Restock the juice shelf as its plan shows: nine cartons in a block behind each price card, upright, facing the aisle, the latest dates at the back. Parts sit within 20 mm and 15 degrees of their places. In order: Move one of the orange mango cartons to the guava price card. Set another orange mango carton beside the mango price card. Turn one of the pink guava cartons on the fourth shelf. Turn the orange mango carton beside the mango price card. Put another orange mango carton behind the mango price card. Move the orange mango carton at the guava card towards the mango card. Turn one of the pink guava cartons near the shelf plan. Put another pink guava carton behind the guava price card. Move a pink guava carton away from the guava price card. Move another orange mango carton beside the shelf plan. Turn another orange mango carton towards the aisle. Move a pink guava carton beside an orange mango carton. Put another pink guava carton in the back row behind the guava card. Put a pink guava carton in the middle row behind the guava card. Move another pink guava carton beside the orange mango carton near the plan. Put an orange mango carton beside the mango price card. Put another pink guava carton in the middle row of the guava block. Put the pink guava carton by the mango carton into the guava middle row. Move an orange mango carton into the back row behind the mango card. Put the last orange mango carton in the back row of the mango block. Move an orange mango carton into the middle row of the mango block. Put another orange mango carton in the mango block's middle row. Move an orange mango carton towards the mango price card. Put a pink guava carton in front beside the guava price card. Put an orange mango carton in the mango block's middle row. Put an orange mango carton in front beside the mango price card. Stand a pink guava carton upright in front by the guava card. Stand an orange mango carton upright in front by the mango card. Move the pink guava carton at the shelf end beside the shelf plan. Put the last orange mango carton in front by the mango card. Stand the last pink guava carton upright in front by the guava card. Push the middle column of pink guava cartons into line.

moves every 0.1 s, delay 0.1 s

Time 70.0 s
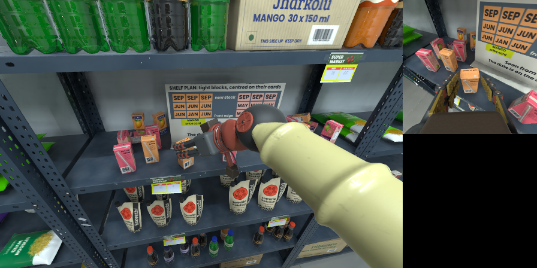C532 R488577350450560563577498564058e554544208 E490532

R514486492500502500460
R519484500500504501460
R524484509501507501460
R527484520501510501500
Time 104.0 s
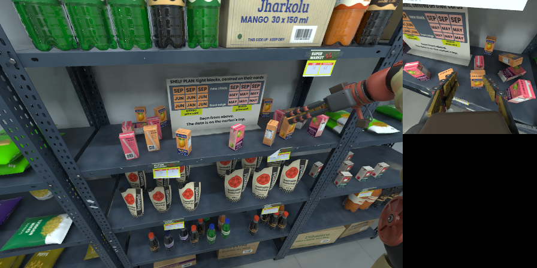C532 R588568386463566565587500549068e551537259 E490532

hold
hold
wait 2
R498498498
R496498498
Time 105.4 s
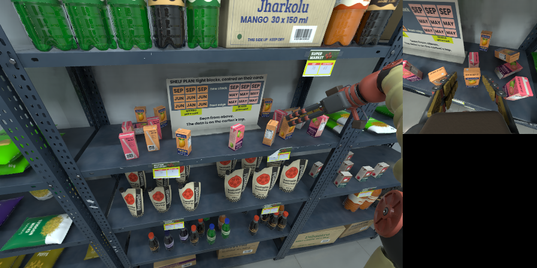C532 R591573390468570564589499545068e552538262 E490532

R495509507
R496504503501500499500
hold
hold
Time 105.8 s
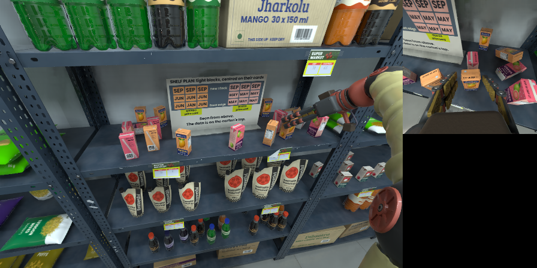C532 R590577394469570565590499544068e552538263 E490532

R499498499500500500460
R499498499500500500460
R499498499500500500460
hold
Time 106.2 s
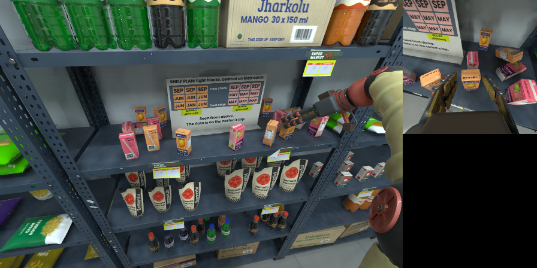C532 R590577394469570564590499544067e552538263 E490532

R499498498500500500460
R499498498500500500460
R499498498500500500460
R499499499500500500490
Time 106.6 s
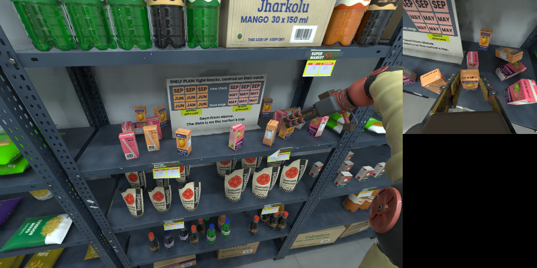C532 R590577394469570564590499544046e552538263 E490532

R499499499500500500490
R499499499500500500490
R499497499
R499490498
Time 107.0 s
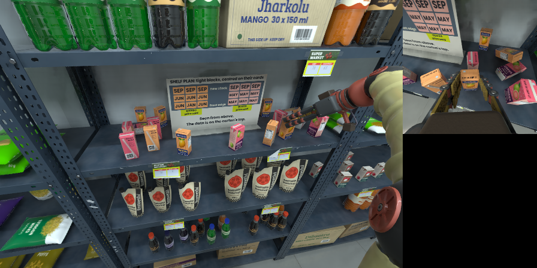C532 R590577394469570564590499544045e552538263 E490532

R499482497501500500500
R498478494502501500500
R497479493503502500500
R497486494
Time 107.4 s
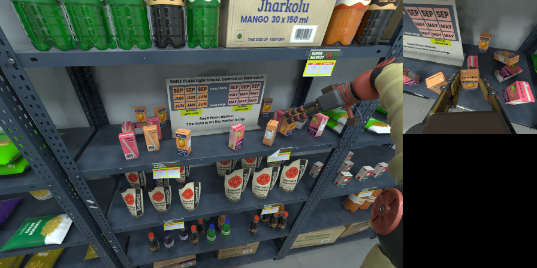C532 R590571392470569566590499543045e552538262 E490532

R498494497
hold
hold
hold
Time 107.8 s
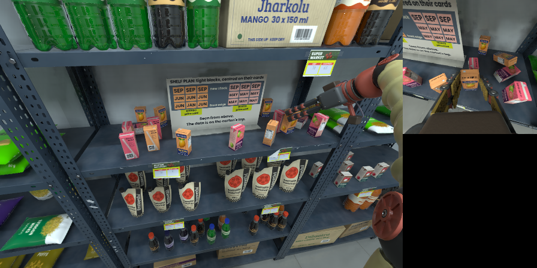C532 R590569392470568566590498543045e551538261 E490532

hold
R499497498
hold
R497491497502501499500
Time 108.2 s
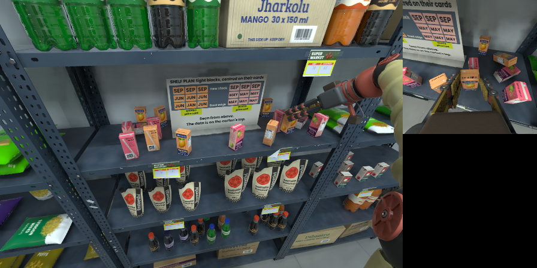C532 R590569392470568567590498543045e551538261 E490532

R494479493504502499500
R490467489506504499500
R488461489508505499500
R484464490508505500500
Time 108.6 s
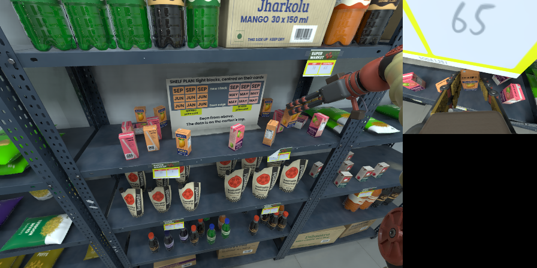C532 R587559389474564572592494538045e547537256 E490532

R480472491506504500500
R474480491505503500500
R467487490504503501500
R459493491503503502500
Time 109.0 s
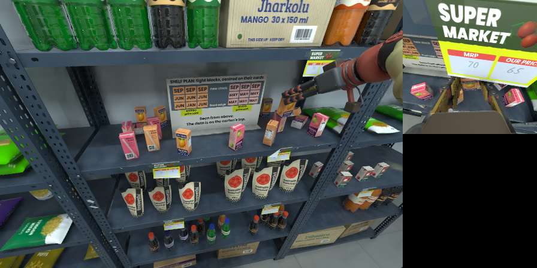C532 R577549386479557579594491532045e541536246 E490532

R452499495501503502500
R449504500
R449507504499501502500
R449508506498501502500
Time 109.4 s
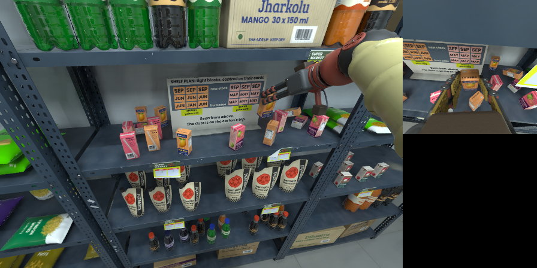C532 R557550386481556581596492528045e537537235 E490532

R449508506497501502500
R450508505497501502500
R450508503497500502500
R449509500497500501500
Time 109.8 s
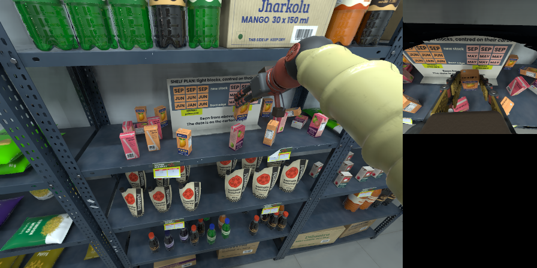C532 R534554389482559579597496525045e540537232 E490532

R449510497497501501500
R449510496497501501500
R450510495496501501500
R450511495496501501500
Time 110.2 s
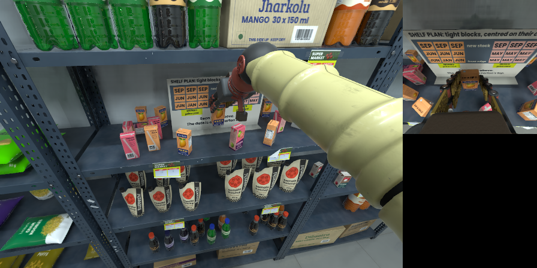C532 R511559388484562577597497523045e544537234 E490532

R450511496496501501500
R452511495497501501500
R456513493497502501500
R464514491497502501500
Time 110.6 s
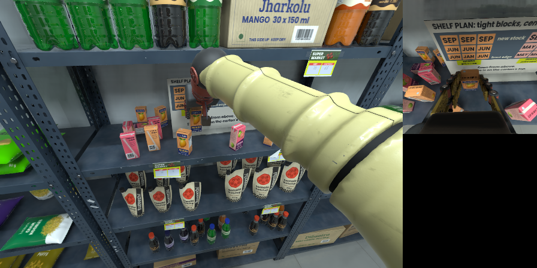C532 R489564386486566573598499520045e544536241 E490532

R474513491
R485509494499500501500
hold
R501499498
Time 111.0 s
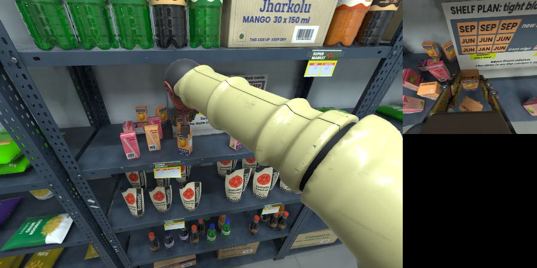C532 R479570383487568572598500518045e543536245 E490532

hold
hold
hold
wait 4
R503497499
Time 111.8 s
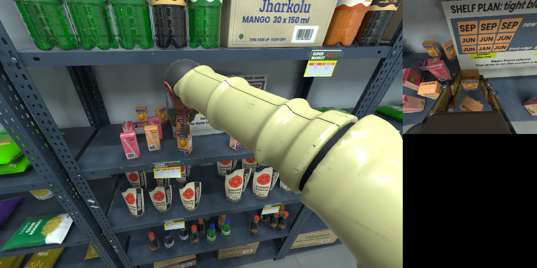C532 R479570383487568572598500518045e543536245 E490532

R504497499
hold
R502498499
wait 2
R499502498
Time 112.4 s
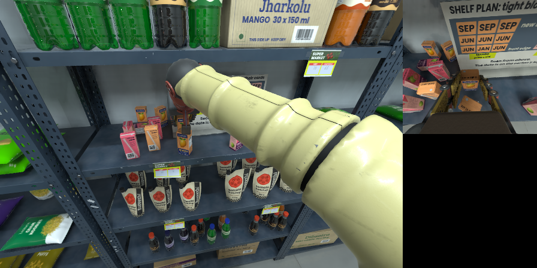C532 R480570383487568572598500518045e543536245 E490532

R495509496500500499500
R494513495
R497513497500500500513
R501509498
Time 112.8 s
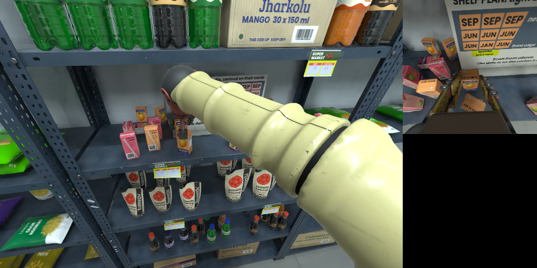C532 R477574383488569572598499518045e543537245 E490532

hold
hold
hold
hold
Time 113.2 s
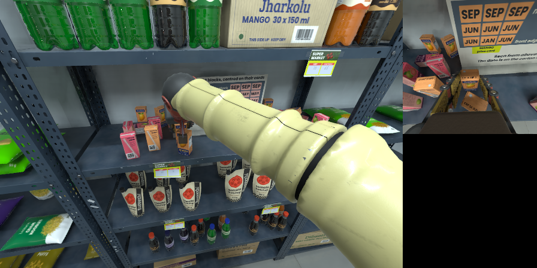C532 R477577382487568572598499518046e543537245 E490532

hold
hold
hold
hold
R502494494
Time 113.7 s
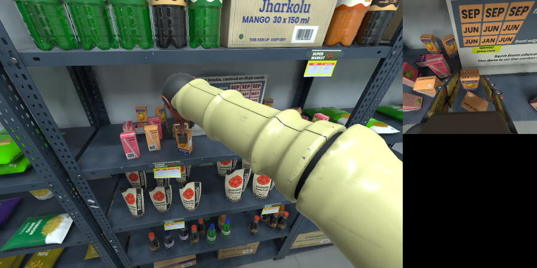C532 R477577382487569572598499518058e543537245 E490532

R503488490
R505483488501501500500
R507482490501502500500
R512481497500504501500
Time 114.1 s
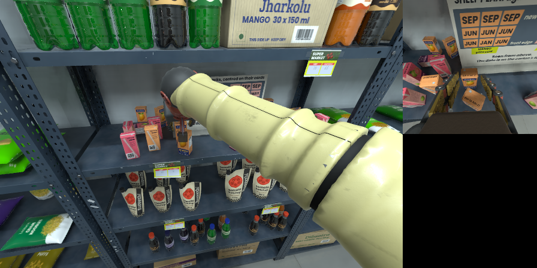C532 R478572379488568572599499517058e544537243 E490532

R517481504500506501500
R526484506501509501500
R535487504501511501500
R545490502501512501500
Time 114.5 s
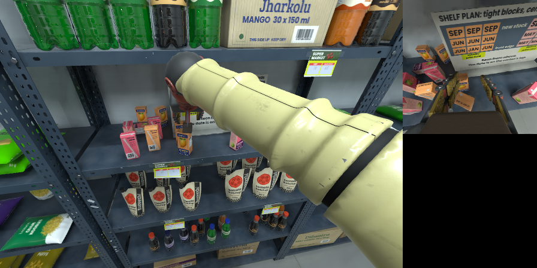C532 R487565380495567574600500506058e545536242 E490532

R552494501501514500500
R556498501500515499500
R556499500500515500500
R556498500500514500500
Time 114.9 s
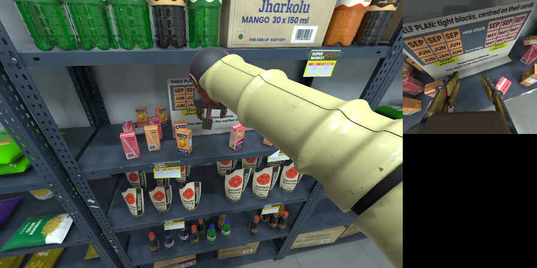C532 R509564381509567573599501486058e546537238 E490532

R557498499500514499500
R557499498500515499500
R556500497499515499500
R554504496499515499500
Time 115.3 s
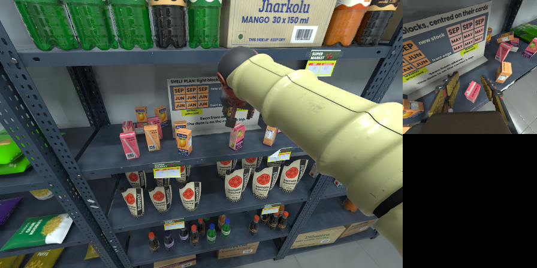C532 R533564381524567570594502466058e545537234 E490532

R550507494499514500500
R539509493499511500500
R528508494499508499500
R515505496499505499500
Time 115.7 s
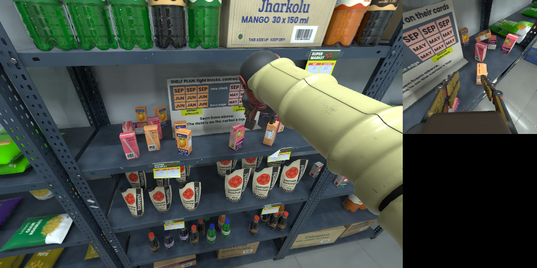C532 R552567379536569563587501450058e543537233 E490532

R505502498
Re500496502
hold
hold
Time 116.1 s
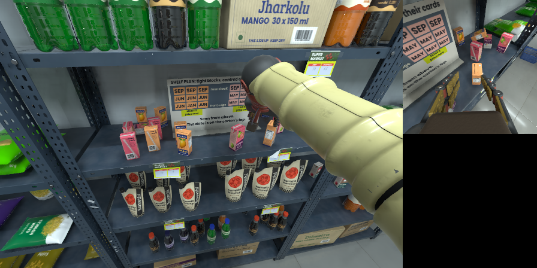C532 R554569379538569562585500447058e543538234 E490532

hold
hold
R511503497500502500500
R521509496500504500500
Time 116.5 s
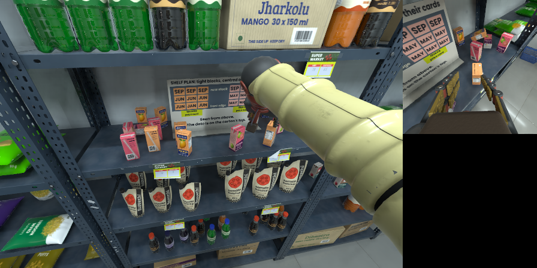C532 R555569379538569562585500447058e543537234 E490532

R522514501500503500500
R518515507
R512514510500501499500
R508511508
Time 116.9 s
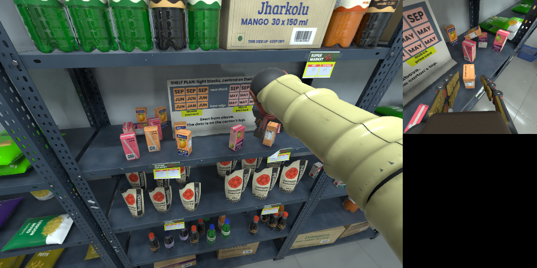C532 R563576380540569560583500444058e542538234 E490532

R504505504500500500500
hold
R501497498
R501498498500500500460
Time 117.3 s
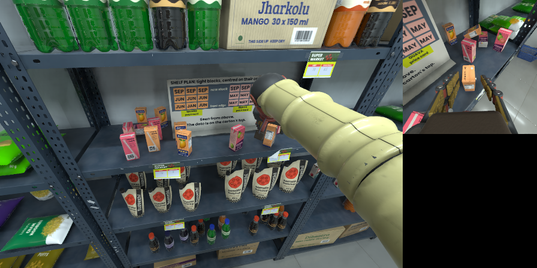C532 R564578382541569560583500444058e542538236 E490532

R501499499500500500460
R501499500500500500460
hold
R501498499500500500460
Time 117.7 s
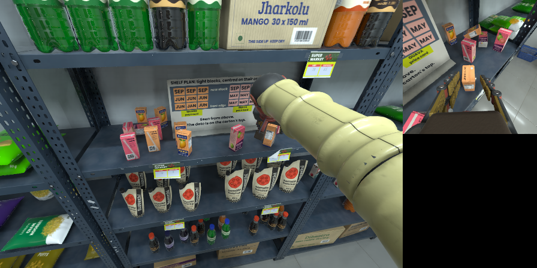C532 R564579382541569560583500444051e542537237 E490532

R501498498500500500460
R501498498500500500461
hold
hold
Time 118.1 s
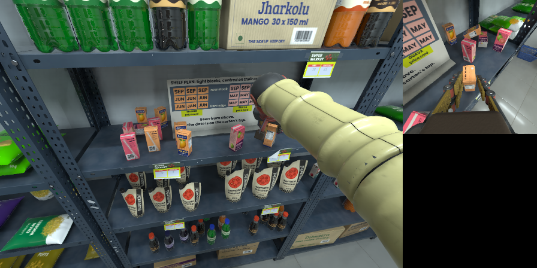C532 R564578382541569560583499444036e542537237 E490532

hold
R500497499
R500490499
R500483499501499500500
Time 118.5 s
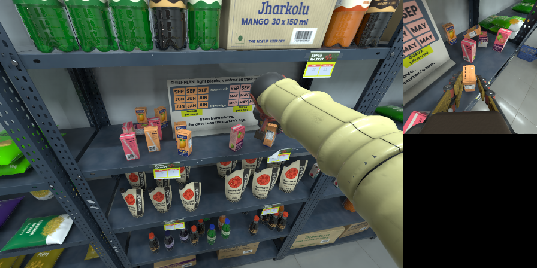C532 R564578382541569559583499444035e542537237 E490532

R497479498501497500500
R495480497500495500500
R497487498
R500495499
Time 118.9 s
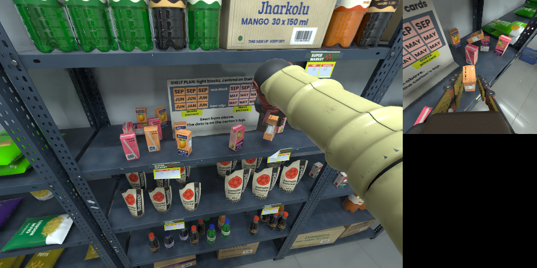C532 R562570382538569562585499448035e542537236 E490532

hold
hold
hold
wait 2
R500499498
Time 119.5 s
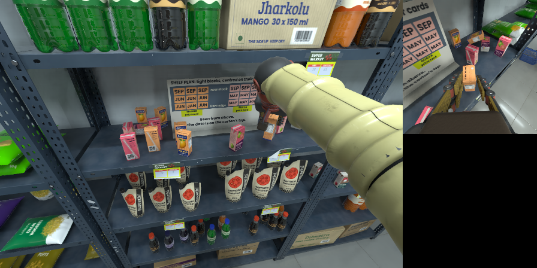C532 R562570382538569561585499448035e542537236 E490532

hold
hold
hold
R496492498500495500500
R490485496500490500500
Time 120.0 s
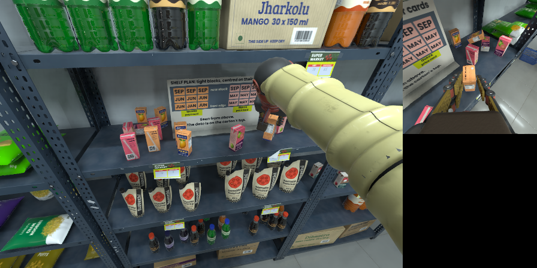C532 R562570382538569561585499448035e542537236 E490532

R485478494500486500500
R482475494500483500500
R480474495500482500500
R480475495500481500500
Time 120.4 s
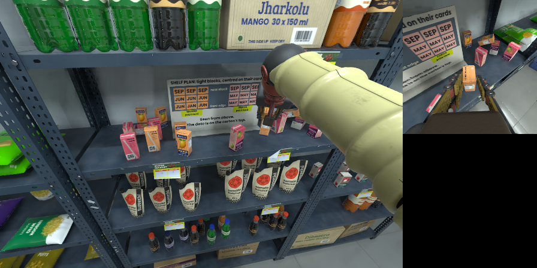C532 R556563380525569567594499466035e542537231 E490532

R479476495500481500500
R479477494500481500500
R478481494500481500500
R477485494501481500500
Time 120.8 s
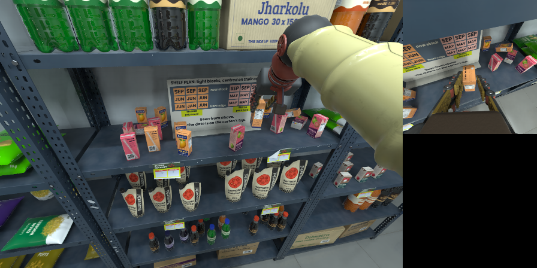C532 R546553378506570571600498494035e541537229 E490532

R476490494501481501500
R475493493500481501500
R474496493499481501500
R475498494500481501500
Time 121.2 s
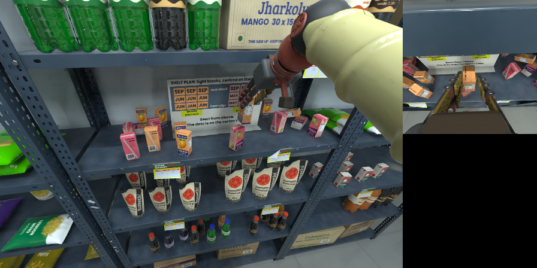C532 R535548376485570570598498522035e540537229 E490532

R476500494500481501500
R477502493500481501500
R478506494500481501500
R480510496500481501500
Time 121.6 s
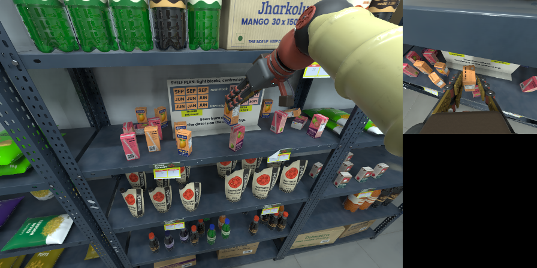C532 R524549373466570563587499548035e540537232 E490532

R484516498499481501500
R488520499499481501500
R490523500500481501500
R491526500500481500500
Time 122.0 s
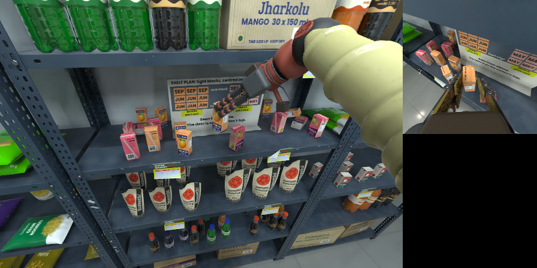C532 R517555372449570551570500571035e540536237 E490532

R492526500500482500500
R493524500500483500500
R495519500501486500500
R496513500501490501500
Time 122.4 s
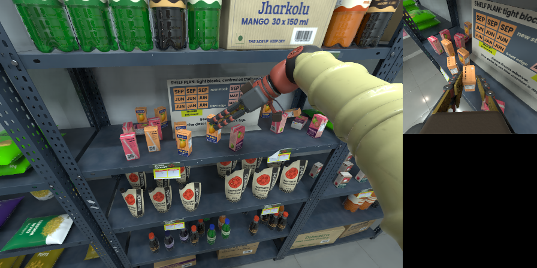C532 R512567373437570535548500588035e541536246 E490532

R498506498500495501500
R500501498
hold
hold
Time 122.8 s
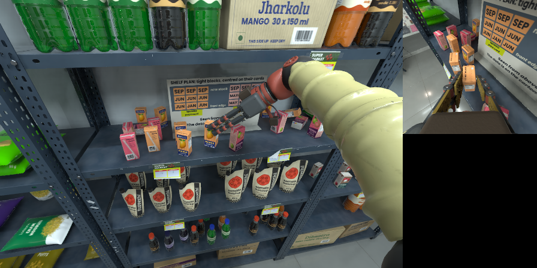C532 R511571373434569529540499592035e542537249 E490532

hold
hold
hold
R500507500500497499500
